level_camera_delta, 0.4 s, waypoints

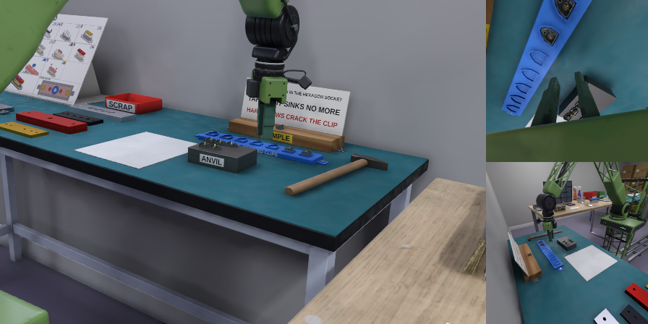R 61 288 1111, -1 100 1, 27 1 -96, 28. Camera 338, 1 30 95, 100 -5 0

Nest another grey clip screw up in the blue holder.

R453494479499556499500
